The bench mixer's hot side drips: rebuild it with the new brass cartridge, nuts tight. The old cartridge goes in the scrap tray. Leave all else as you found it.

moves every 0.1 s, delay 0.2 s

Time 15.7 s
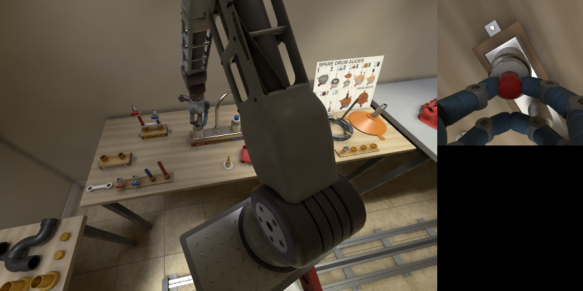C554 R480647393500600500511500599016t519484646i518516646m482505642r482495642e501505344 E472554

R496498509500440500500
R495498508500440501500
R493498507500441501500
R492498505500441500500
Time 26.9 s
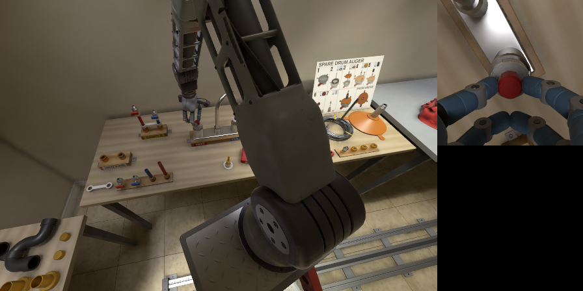C554 R471646395500600500469500405021t519482647i518519647m482506643r482492643e496507344 E472554

R501500502500513500500t500497500i500503500m500503500r500497500
R502500504500526500500t500493499i500507499m500510501r500490501
R504500505500541500500i500506499m500513502r500488502
R505500506500552500500t500497500i500503500m500513503r500489503
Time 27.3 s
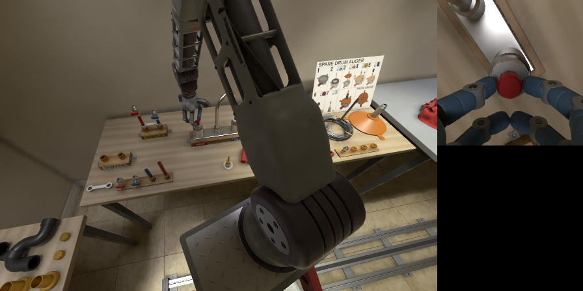C554 R471646395500600500461500408024t519480647i518520647m482507643r482491643e496507344 E472554

R507500506500557500500r500492502
R508500504500559500500i500499500m500505502
R509500502500559500500i500499500m500503501
R509501500500559500500
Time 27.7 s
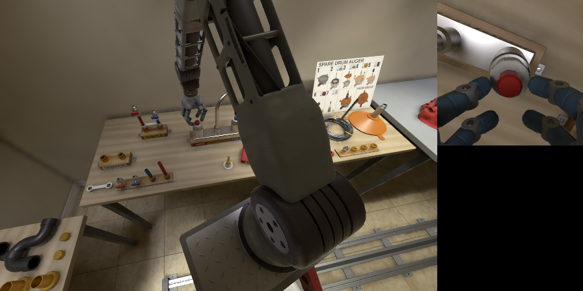C554 R474646398500600500407500464034t519475647i518525647m482521646r482478646e498507345 E472554

R509500498500559500500
R509500496500560500500
R508500495500560500500r500499500
R506500493500559500500
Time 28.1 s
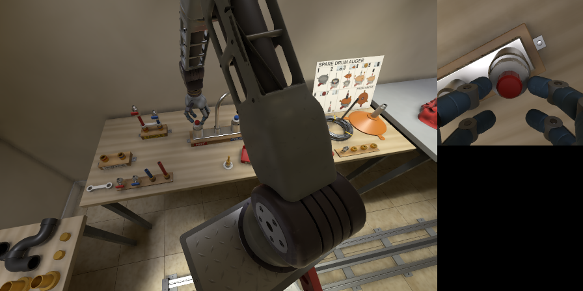C554 R477646397500600500412500547033t519476647i518524646m482523646r482477646e500506345 E472554

R504500492500559500500
R503500491500559500500
R501500490500559500500
R498500490500559500500
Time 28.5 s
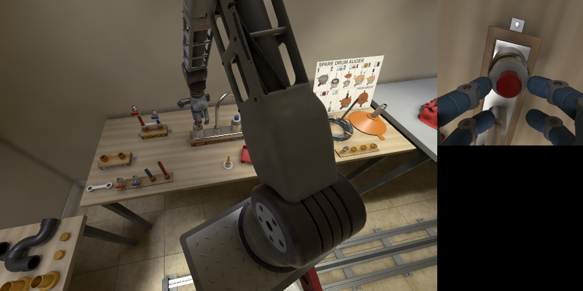C554 R480646394500600500479500598033t519476647i518524646m482523646r482476646e501505344 E472554

R496500491500559500500
R495500493500559500500
R494500494500559500500
R492500495500559500500
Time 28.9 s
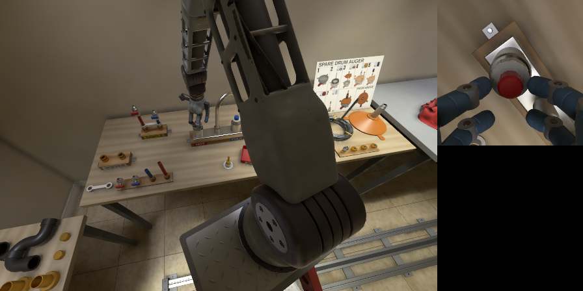C554 R479646390500600500560500580033t519476647i518524646m482523646r482476646e500504343 E472554

R491500497500559500500
R491500499500560500500
R491500501500560500500
R491500502500558500500
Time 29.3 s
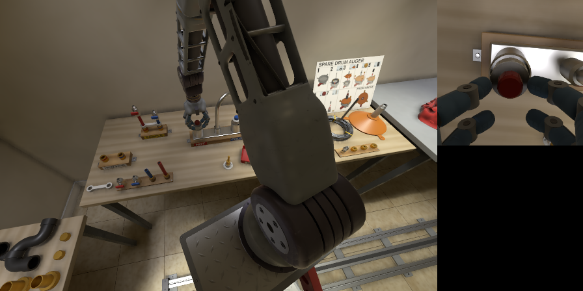C554 R476646389500600500598500517033t519476647i518524646m482523646r482476646e498504342 E472554

R493500504500549500500
R495500504500538500500
R498500502500522500500
hold
